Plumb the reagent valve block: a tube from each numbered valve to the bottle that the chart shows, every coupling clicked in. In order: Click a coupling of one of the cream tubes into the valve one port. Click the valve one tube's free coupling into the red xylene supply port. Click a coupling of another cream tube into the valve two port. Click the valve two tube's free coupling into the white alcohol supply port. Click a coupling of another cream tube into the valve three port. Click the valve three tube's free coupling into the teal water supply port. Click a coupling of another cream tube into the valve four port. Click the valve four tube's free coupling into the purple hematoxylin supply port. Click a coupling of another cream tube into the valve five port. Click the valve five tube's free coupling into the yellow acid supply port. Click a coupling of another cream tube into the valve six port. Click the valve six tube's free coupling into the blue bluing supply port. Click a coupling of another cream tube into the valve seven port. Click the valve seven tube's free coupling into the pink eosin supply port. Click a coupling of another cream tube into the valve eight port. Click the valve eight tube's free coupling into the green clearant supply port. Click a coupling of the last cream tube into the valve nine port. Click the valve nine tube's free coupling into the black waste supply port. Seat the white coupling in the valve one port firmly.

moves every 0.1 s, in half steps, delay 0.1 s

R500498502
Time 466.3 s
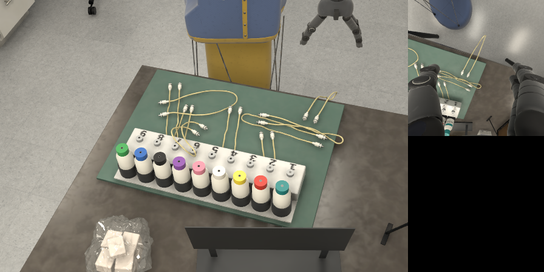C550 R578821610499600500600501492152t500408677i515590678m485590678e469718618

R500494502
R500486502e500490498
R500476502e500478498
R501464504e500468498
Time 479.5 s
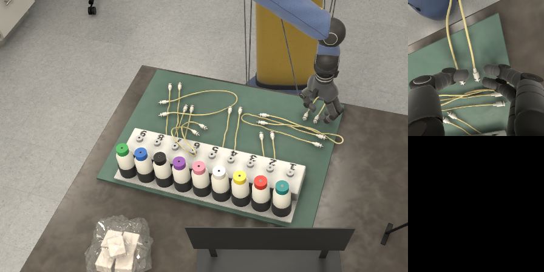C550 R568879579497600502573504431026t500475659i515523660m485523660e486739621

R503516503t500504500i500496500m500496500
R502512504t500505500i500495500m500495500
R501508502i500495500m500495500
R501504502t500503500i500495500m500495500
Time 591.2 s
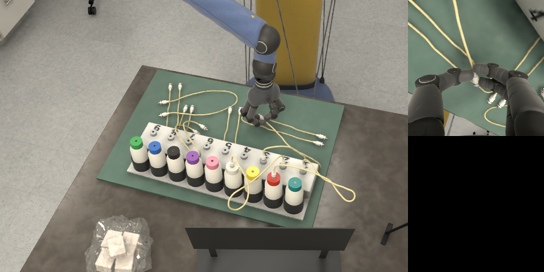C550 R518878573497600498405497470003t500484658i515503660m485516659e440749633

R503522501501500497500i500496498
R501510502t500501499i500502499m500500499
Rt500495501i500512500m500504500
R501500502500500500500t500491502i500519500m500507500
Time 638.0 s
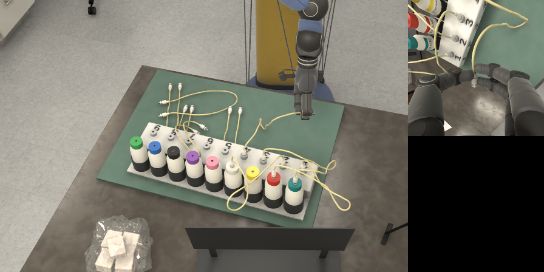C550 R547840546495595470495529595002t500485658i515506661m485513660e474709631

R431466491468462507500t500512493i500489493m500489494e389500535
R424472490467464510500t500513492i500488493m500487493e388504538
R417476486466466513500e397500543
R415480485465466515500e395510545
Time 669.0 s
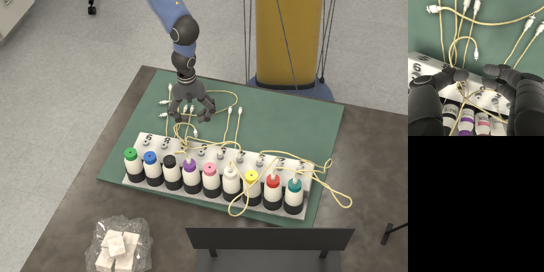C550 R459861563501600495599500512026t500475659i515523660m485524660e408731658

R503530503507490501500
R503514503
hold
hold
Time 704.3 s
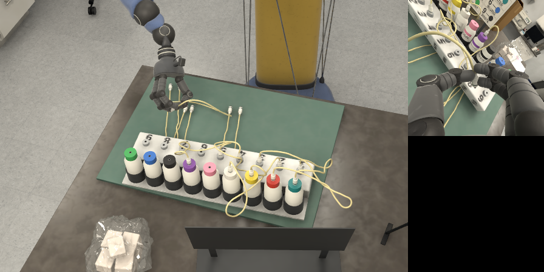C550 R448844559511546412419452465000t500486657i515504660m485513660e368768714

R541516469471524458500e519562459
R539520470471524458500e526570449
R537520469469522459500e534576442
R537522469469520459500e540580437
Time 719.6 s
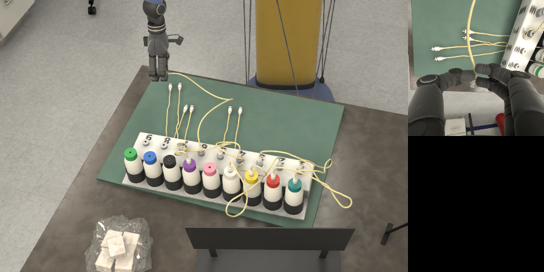C550 R433841598497595470481470407000t500487657i515506659m485510660e371742709

R504456448465534480500
R503462442465532476500
R502468438467532473500e487522534
R502472434466532471500
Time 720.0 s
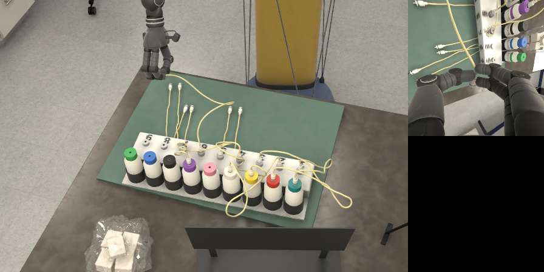C550 R433832585500585448452454425000t500487657i515506659m485510660e368746716

R502476429464532472500
R499484428466530471500
R499490426465530469500
R499494428465528469500e497532499
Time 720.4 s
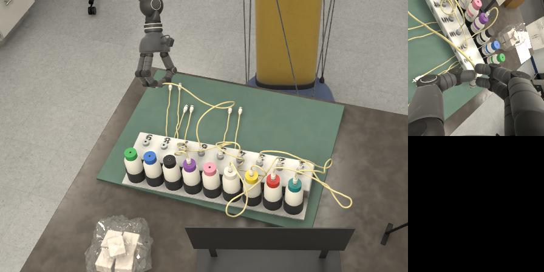C550 R433828568502570429427452452000t500487657i515506659m485510660e367752717

R498498440469524474500
R498500451473520479500
R501500456477518482500e500542489
R501504456477518482500e501552487
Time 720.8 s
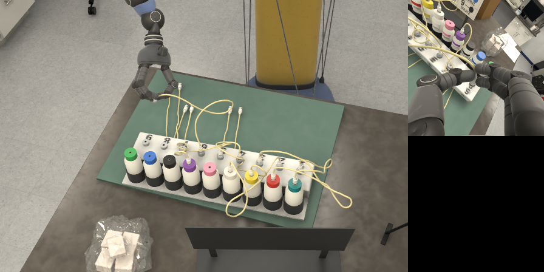C550 R432827556500556417413459473000t500487657i515506659m485510660e368756715

R497508453475518483500e503558486
R496510451472520482500e506556480
R497512447468524481500e515556465
R498516440463526481500e523558448
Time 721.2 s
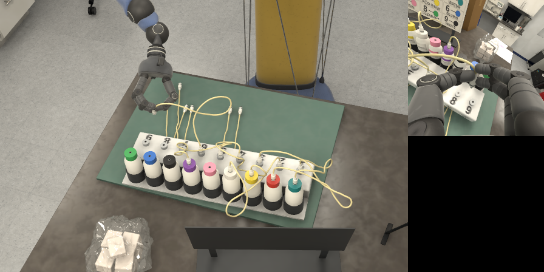C550 R431828545494541409405470493000t500487657i515506660m485510660e369766710

R495522434462526484500e534562433
R493526433463524490500
R489528435471518498500e546576430
R487532436482512504500e543580444
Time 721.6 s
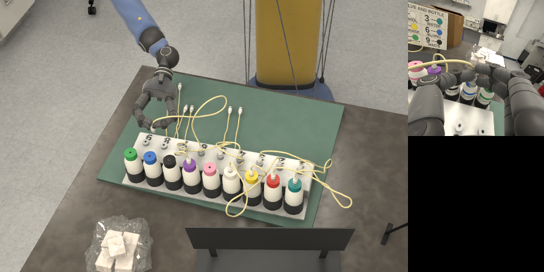C550 R430832530480519404403483517000t500487657i515506660m485510660e376778696

R486524447489506505500e534570463
R490514461e524558481
R496506480e515534489
R500502496e508518494
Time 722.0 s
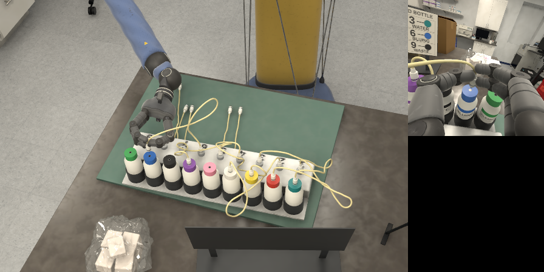C550 R426837517475511404404484523000t500487657i515506660m485510660e383792689

R503498501e504508498
hold
hold
hold
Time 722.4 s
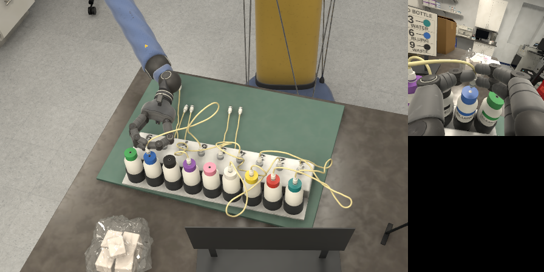C550 R426837516475511404404483523000t500487657i515506660m485510660e383793688

hold
hold
hold
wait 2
R504500505507500501500
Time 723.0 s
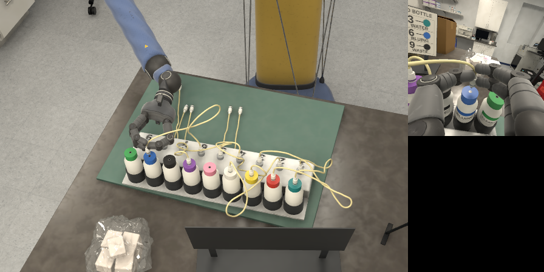C550 R426837516475511404404483523000t500487657i515506660m485510660e383793688

R508504508512500502500e497508508
R505504507507500501500e501518506
R503506503e504524505
R501506497e505520502
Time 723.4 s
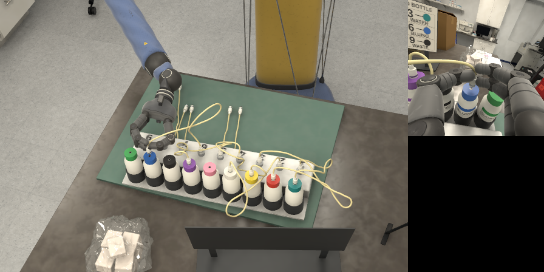C550 R427839517475515404404481522000t500487657i515506660m485510660e383796690

R499508494e508524499
R501510497e507526501
R501512502501500502500e506526504
R501518502504500500500e506526504
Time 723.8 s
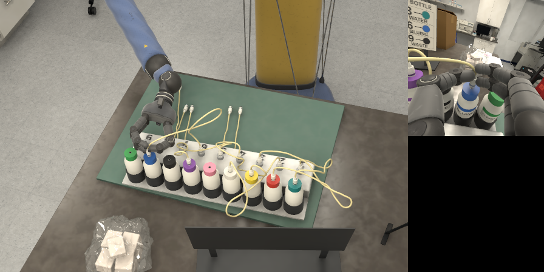C550 R426841516475515404404481522000t500487657i515506660m485510660e384800690

R500524500508500499500e505522502
R501526502508500499500e505522502
R502526504e506524504
hold
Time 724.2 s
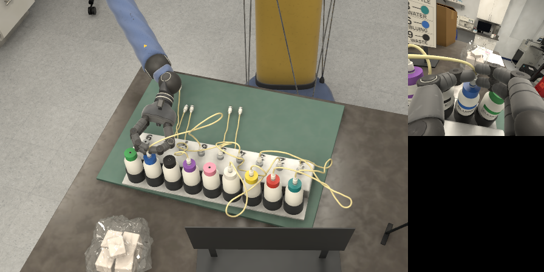C550 R426843516475519405404481521000t500487657i515506660m485510660e385803691

R502520504501500502500
R502512504499500503500
R502502504
R502500504498500501500
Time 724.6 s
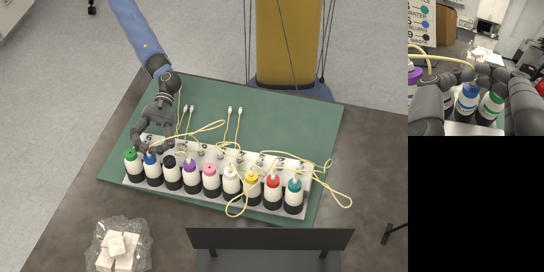C550 R427843516475519405404481522000t500487657i515506660m485510660e385804691

hold
hold
R502500504t500512494
R502498504t500507496i500497496m500492495
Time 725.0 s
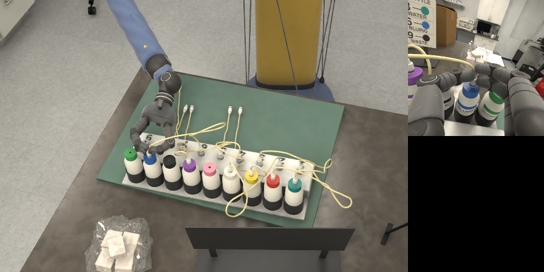C550 R427842516475518405404481522000t500487657i515506660m485510660e385804692

Rt500497500i500507499m500503498
Rt500491501i500514500m500511499
Rt500490502i500514500m500511500
Rt500490503i500510501m500509501
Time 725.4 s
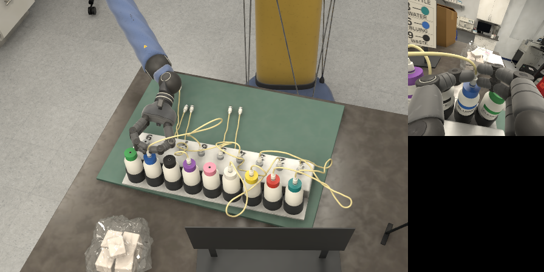C550 R427842516475518405404481522006t500484657i515513659m485513659e385804692

Rt500496501i500504501m500504501
Rt500499500
hold
R502492504t500501500
hold
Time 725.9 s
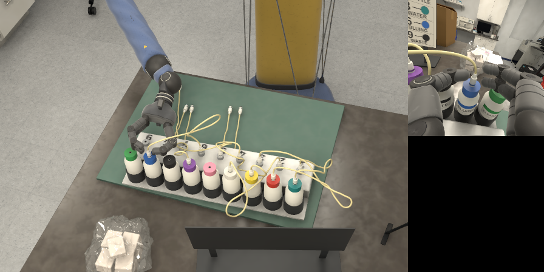C550 R426843516475518405404481522023t500476659i515522660m485522660e384804692

hold
hold
hold
hold
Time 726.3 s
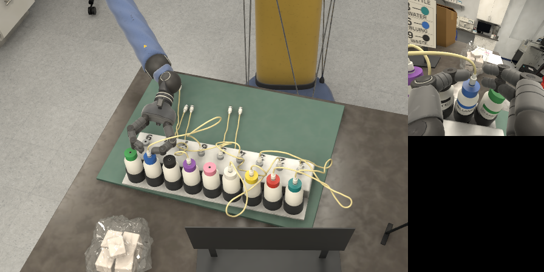C550 R426842516475518405404481522023t500477659i515522660m485522660e384804692

hold
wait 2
R507494521
R514490542
R517484560e479492533
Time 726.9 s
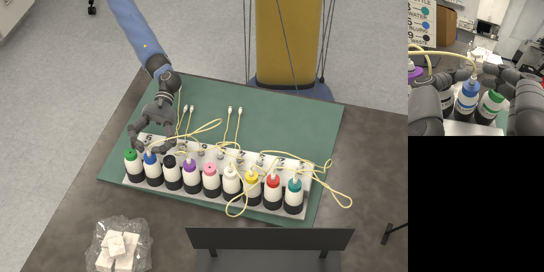C550 R427842518475518405404481522023t500477659i515522660m485522660e384804693

R519480573502498504500e474482540
R518476586508492518500e464468553
R519474590517486534500e457450562
R516474578528474540500
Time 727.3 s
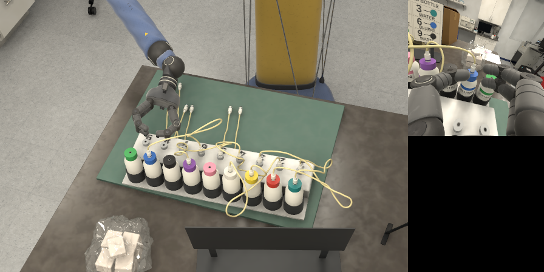C550 R430838536477520405406471517023t500477659i515522660m485522660e375796706

R511478561535466541500
R505482552539462544500
R505486548540458548500
R505486546540456552500
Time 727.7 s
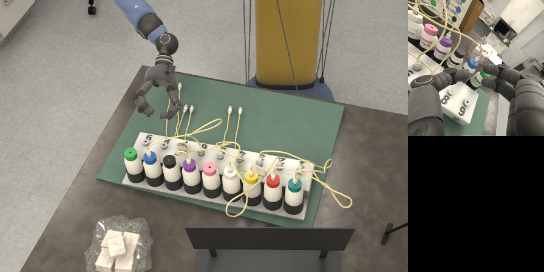C550 R433835548489535407418445489022t500477659i515522660m485522660e369786715

R507486545537454556500e493446505
R507486545535452557500
R507484545534452559500
R507488547534450559500
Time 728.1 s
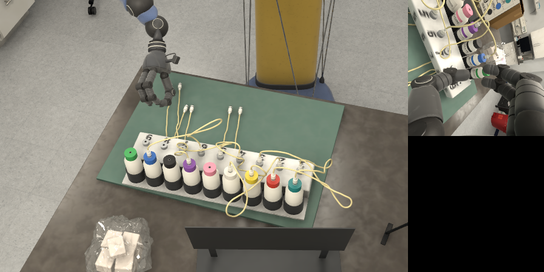C550 R434833558499556417456425450022t500477659i515522660m485522660e367775718

R509490546534450557500
R511490545534450557500e512464458
R511490545534448557500e514462452
R509490546535448555500
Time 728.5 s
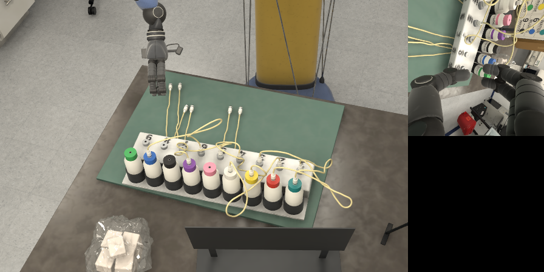C550 R435832569500573432513432428022t500477659i515522660m485522660e368768713

R510492548536448552500
R512494547539446549500
R511496545540446546500
R510498537535456535500e526466445
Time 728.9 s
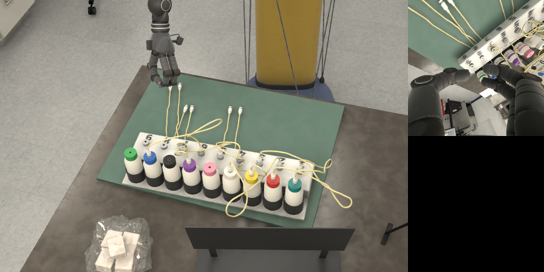C550 R436832581492588452569471434022t500477659i515522660m485522660e373760700

R508498529528466525500e523454457
R507496525526470519500e521438467
R507496525526468519500e525424467
R506496530532460519500e528416468
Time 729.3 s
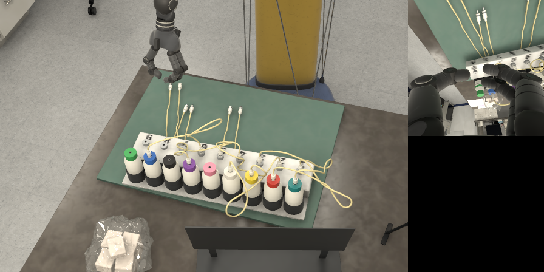C550 R437832587486593466586494450022t500477659i515522660m485522660e376751694

R509498535536454517500e535414465
R509502540539446516500e536422467
R509504546542436512500e537430469
R507506547538430507500e531436480
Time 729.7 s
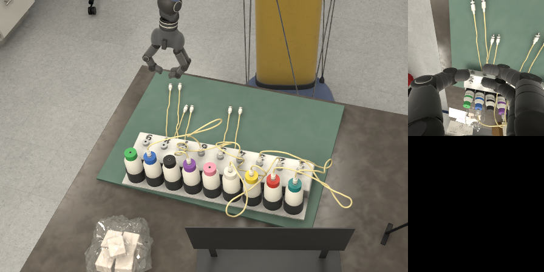C550 R438833594482597484598515485022t500477659i515522660m485522660e384732687

R507506545532428503500e517460493
R507508547527426501500e504488500
R508512549522418501500e493502509
R510514548518410501500e487504516
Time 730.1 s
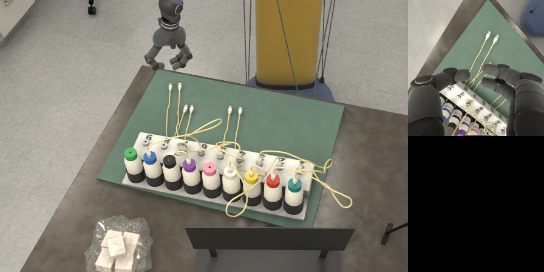C550 R438835605483598499589516543022t500477659i515522660m485522660e387723686

R510518548517408499500e486504519
R509520546517408499500
R508520543517406499500
R506522539515406500500e490512513
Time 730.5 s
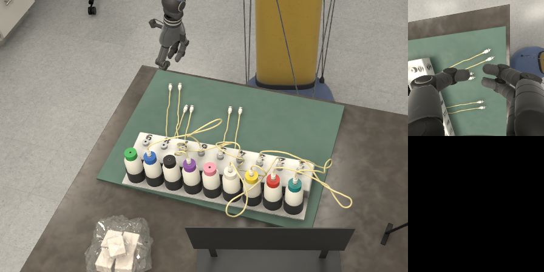C550 R440840615483599500540507591022t500477659i515522660m485522660e385723690

R506524534515408500500e493508509
R507524532515408500500e491510510
R506526530517406499500e491514508
R506528528515408500500e493516505
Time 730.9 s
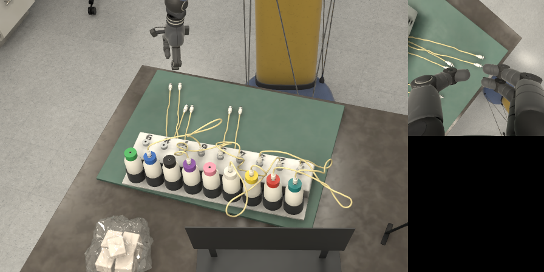C550 R441846623483598500470494595022t500477659i515522660m485522660e383724692

R507534525515412500500e493516503
R506540524513420501500e494520501
R506548519511434500500e496524495
R506550515508452499500
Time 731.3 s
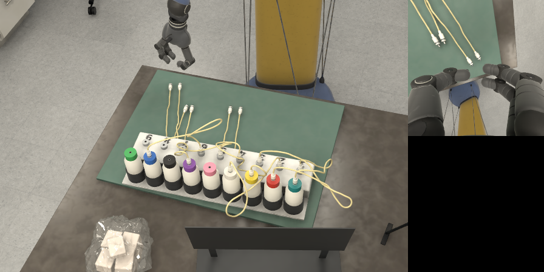C550 R441854628482598501417485554022t500477659i515522660m485522660e382727692

R503546507504476500500
R502534506e492540497
R503514503e489532505
R502502504e492512508
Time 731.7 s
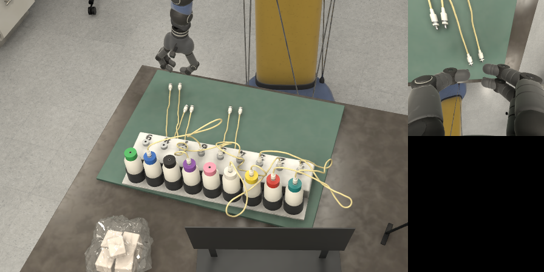C550 R442864630482598501407483533022t500477659i515522660m485522660e382733689

hold
hold
hold
hold
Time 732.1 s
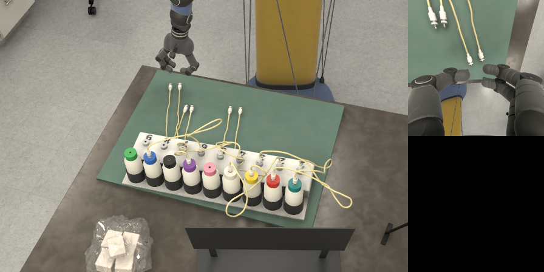C550 R442865630482598501407483534022t500477659i515522660m485522660e382734690

R503500501
hold
R503498501
hold
R503496501
hold
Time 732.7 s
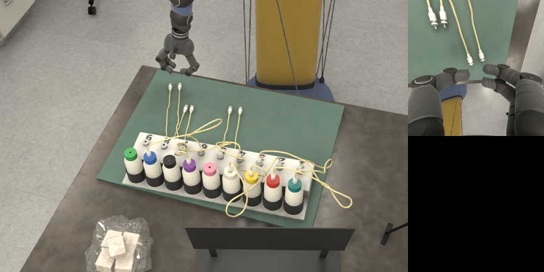C550 R442865630482598501407483534022t500477659i515522660m485522660e382734689

R503506492500498500500
R500518480
R500528474
R500536476497500499500
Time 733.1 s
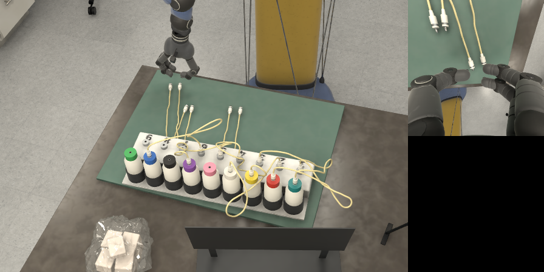C550 R442868627482598501407483533022t500477659i515522660m485522660e383735687

R502538484
R501534493
R501530497e504516489
R503528501
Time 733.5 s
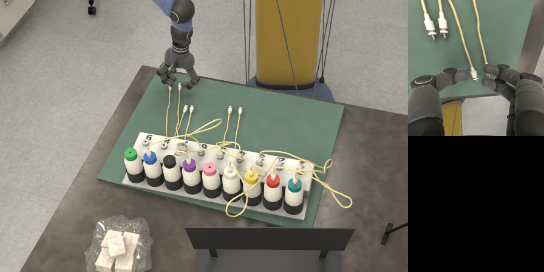C550 R441877623483599500407484533022t500477659i515522660m485522660e384740683

R502522504
R502518504t500502500i500497500m500498500
R503512501t500505500i500495500m500495500
R503508501i500495500
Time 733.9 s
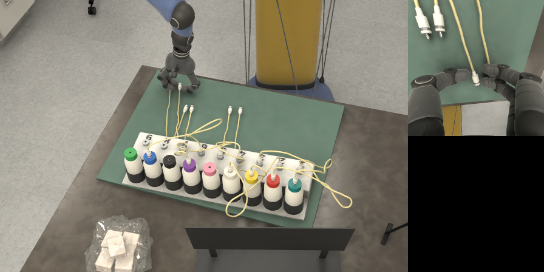C550 R442883623483599500407484533019t500479659i515520660m485520660e385742681

Rt500504500i500495500m500495500
R502500504t500503500i500495500m500495500
Rt500503500i500495500m500501500
Rt500498500i500495500m500501500
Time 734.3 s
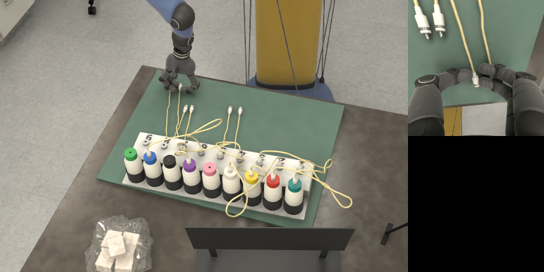C550 R442883623483599500407484533010t500483658i515514660m485516660e385743681

R501500502i500495500m500502500
Ri500495499
Rt500502500i500499499m500498500
R502498504t500506498i500497497m500495498
